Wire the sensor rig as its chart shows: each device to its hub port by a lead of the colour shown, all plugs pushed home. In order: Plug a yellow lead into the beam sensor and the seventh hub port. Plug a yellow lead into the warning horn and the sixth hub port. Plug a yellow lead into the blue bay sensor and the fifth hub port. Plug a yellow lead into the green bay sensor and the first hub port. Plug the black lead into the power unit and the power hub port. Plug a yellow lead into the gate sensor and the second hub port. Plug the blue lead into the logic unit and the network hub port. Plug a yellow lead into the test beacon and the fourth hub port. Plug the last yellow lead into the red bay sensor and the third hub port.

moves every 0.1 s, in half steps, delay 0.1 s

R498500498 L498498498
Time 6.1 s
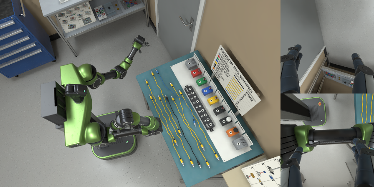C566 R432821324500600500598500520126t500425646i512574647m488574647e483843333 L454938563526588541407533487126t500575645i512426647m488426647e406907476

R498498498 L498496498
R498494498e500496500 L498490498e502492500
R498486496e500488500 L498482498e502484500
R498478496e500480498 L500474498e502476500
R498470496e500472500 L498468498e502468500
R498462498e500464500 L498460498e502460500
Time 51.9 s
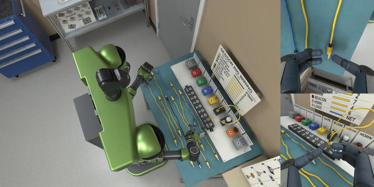C566 R563864337560536572580468450021t500481629i512518630m488518631e458827285 L469889442518597518411524460020t500519629i512482631m488481631e426827368

R454498475434486503500
R434506466435488506500
R414512461437490507500
R394516452442490509500
R379520446443488511500
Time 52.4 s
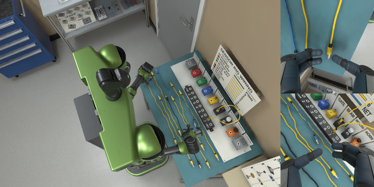C566 R552865331551568553585453478021t500481629i512518630m488518631e454826280 L469889442518597518411524460020t500519629i512482631m488481631e426827368

R374526444445486512500
R380532449445482512500
R403544458446476510500
R429556469445472508500
R453568478449472507500
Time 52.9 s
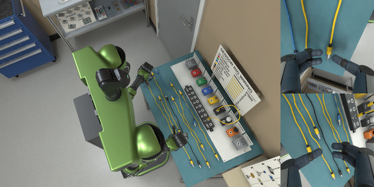C566 R527872320541587526590456507021t500481629i512518630m488518631e444821266 L468889442518597518411524460020t500519629i512482631m488481631e426827368

R469574485456476508500
R481568492468484509500
R491558496477492508500
R494536500
R498518499494498504500
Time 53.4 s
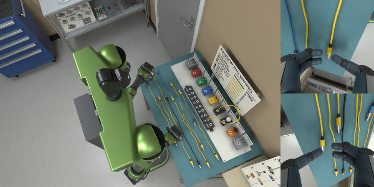C566 R520886316534594505588467533021t500481629i512518630m488518631e454823260 L469889442518597518411524460020t500519629i512482631m488481631e426827368

hold
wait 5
R500500500
hold
hold
R502504501499514502500 L500506500498502504500
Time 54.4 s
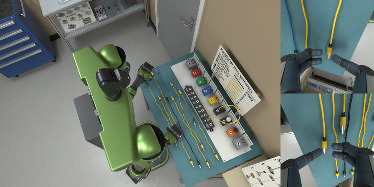C566 R520889316532595503589469534021t500481629i512518630m488518631e456823261 L469889442518597518411524460020t500519629i512482631m488481631e426827368

R502508501498526504500 L500512500498504506500
R502514501498526506500 L502516501495506507500
R502520501499514508500 L500520500495506507500
R500526500499506508500 L500524500497504507500
R500530500499502508500 L500528500496502509500
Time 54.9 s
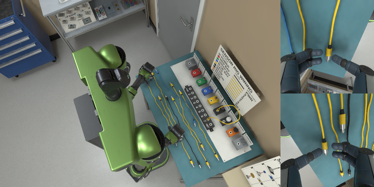C566 R520891316529596498593472523021t500481629i512518630m488518631e457824263 L469892442515598516410520462020t500519629i512482631m488481631e427828370

R499534497499500508500 L500530500
R499534497 L498530499497500507500
R500524500498500504500 L499522497t500501500
Rt500498502 L501518498
Rt500495504 Lt500505504
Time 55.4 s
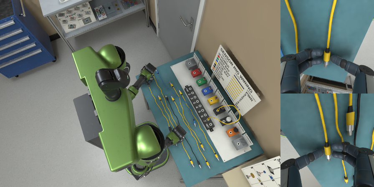C566 R519896316524597497595477523017t500484626i512518630m488518631e459825266 L468896442509599514408514463017t500516626i512482631m488481631e428828373

Rt500494505 Lt500506505
R506512502500500500500t500493506 Lt500507506
Rt500492507 Lt500508507
Rt500491508 Lt500509507
Rt500499505i500495500m500495500 Lt500501505i500505500m500505500
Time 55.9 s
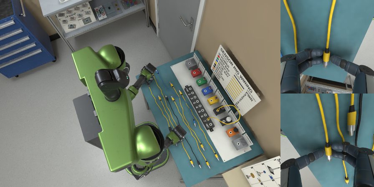C566 R519896316523597497595478523016t500485625i512518630m488518631e459826267 L468897442509599513408513463017t500516626i512482631m488481631e428828373

Rt500500504 Lt500499504
R506512502t500501504i500495500m500495500 Li500505500m500505500
Rt500496504i500499500m500499500 Lt500504503i500502500m500502500
Rt500501500i500495497m500494497 Lt500498500i500505498m500505497
Rt500508496i500489494m500489494 Lt500491495i500510495m500510494
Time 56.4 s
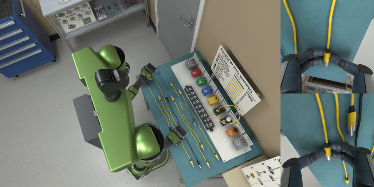C566 R519897316523597497595478523010t500488626i512515631m488515631e459826267 L468897442509599513408514463011t500513626i512485631m488485631e428829373

Rt500513492i500486491m500485491 Lt500486492i500514493m500514492
Rt500512494i500487493m500486492 Li500513494m500513493
Ri500487493
Lt500488494
hold
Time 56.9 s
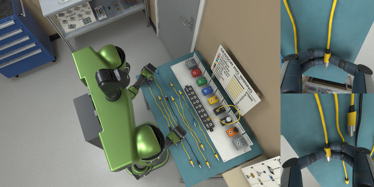C566 R520897316524597497595478523007t500489624i512514629m488514630e459826267 L468897442509599514408514463007t500512624i512487629m488487629e428829373

hold
R504494502503504499500 L504498500503500497500
R507482505507510499500 L508486497507500494500
R509462510514520497500 L515466495511500489500
R510442513519526495500 L524444495515502485500
R512426513524534495500 L543426496519504480500
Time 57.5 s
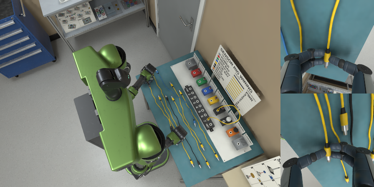C566 R521893317524597500596476515007t500489625i512514630m488514630e458825267 L470894442513598517409519463007t500512625i512487630m488487630e427828372

R514416514528538496500 L565414500521504474500
R517410516531540498500 L582410501521504470500
R521410517531540498500 L592408501520502467500
R527408520533540498500 L594408491515498463500
R529406518533540498500 L593406480511492457500
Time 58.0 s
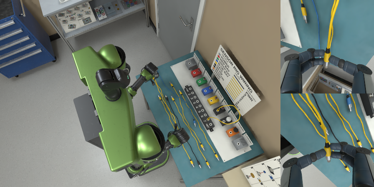C566 R525875321529595513595474483007t500489625i512514630m488514630e451824268 L486876442532589531414541470007t500512625i512487630m488487630e422827370

R534408516533540498500 L589408467504486454500
R538412513532538500500 L587412456498482452500
R540422512530534499500 L582420443487476452500
R544432509528528501500 L576432431478472454500
R543446507526524500500 L554446421468470461500
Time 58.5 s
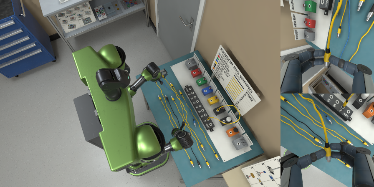C566 R532857325534590526586481452007t500489625i512514630m488514630e450824274 L505857434555575538437566460007t500511625i512487630m488487630e418827373

R544458503522518500500 L534460412462470467500
R541472500517516500500 L513472404456470476500
R542480498515512500500 L502480399452470480500
R542486498515512500500 L508486402448472485500i500513492
R546488497516512498500 L523488408445476486500
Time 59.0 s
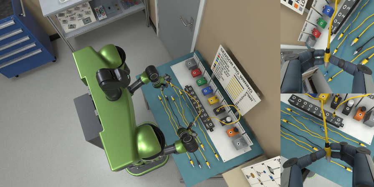C566 R542849326537586534579490439007t500489625i512514630m488514630e454826280 L512849415562573530463561430007t500511625i512487630m488487630e412825373

R551492497519514497500 L546494415443480487500
R556496495520514493500 L563496420443482485500
R562500497523516490500 L575502423443484485500
R567504495526516489500 L580504425441488485500
R575506496530520484500 L582508426441490480500
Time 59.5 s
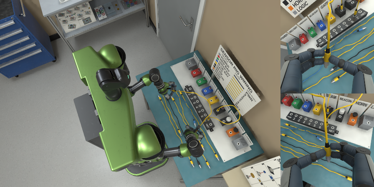C566 R554848325544579542572497431007t500489625i512514630m488514630e459828284 L523848397566575510479531407007t500512625i512487630m488487630e412826377

R582510495534522481500 L584514426443492477500
R591518494534526475500 L587522425449494471500
R599524495534528469500 L590530427456494465500
R606530496533530462500 L589536430467494459500
R611536498530532458500 L587542436478492452500
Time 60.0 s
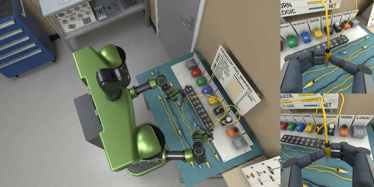C566 R573851325563559550560504420007t500489625i512514630m488514630e463828286 L542851380579560488487498401007t500512625i512487630m488487630e417828381

R615544499524534456500 L587550440488490450500
R618550503520534456500 L587558445497488449500
R619558505515530459500 L590568450504488454500
R615564508510528461500 L591572457508488458500
R606566511505522466500t500511495i500486492m500486491 L587572466510488465500
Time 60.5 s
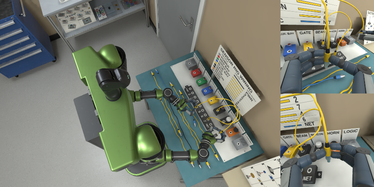C566 R599860325587528541541503409007t500489625i512514630m488514630e471830285 L562861368595529491492495400007t500511625i512487630m488487630e424829387

R592564514501518470500 L580570474509488471500
R574558515500514478500 L567562484509490478500
R557550515500510485500 L556554490507492483500
R542538513500506489500 L541542495505494489500
R529528509499504493500 L529530497503496493500
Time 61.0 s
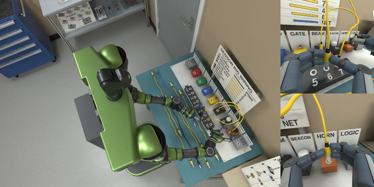C566 R617872327595511530531499405007t500489626i512513630m488513630e490830286 L578874363599511499499502400007t500511625i512487630m488487630e443830387

R517516507 L515518500
Rt500513492m500487493 L506508500
Lm500512494
hold
hold
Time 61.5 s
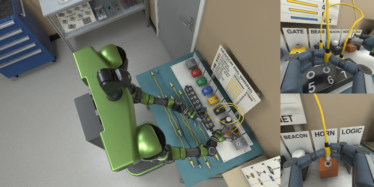C566 R620875328595509529529497404007t500488626i512513630m488513630e497829287 L581878363600509500500503400007t500511625i512487630m488487630e450830387

hold
hold
hold
hold
L497496501
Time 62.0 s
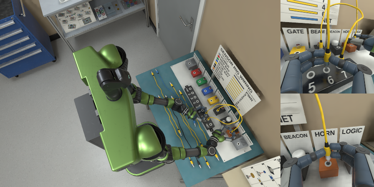C566 R620875328595509529529497404007t500488626i512513630m488513630e497829287 L581878363600509500500503400007t500511625i512487630m488487630e450830387

hold
hold
hold
R495502502505500498500 L498502499498500499500
R495506502508500497500 L496506498496500498500
R495508502506500496500t500513491 L497510497
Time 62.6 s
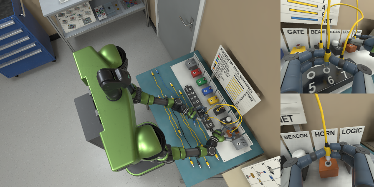C566 R620875328595509529529498404007t500488626i512513630m488513630e497829287 L581877363600509500500502400007t500511625i512487630m488487630e450830387

R497508501 L496510498
R497510501 L498512499498500499500
R497512501 L497512501
hold
L497504501
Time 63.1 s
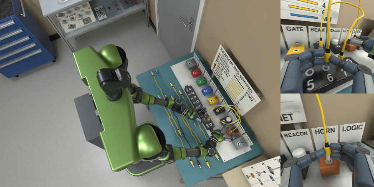C566 R620878329595506529529500404007t500489626i512513630m488513630e499828287 L581880363600508500500501400007t500511625i512487630m488487630e452829387

hold
hold
hold
hold
hold
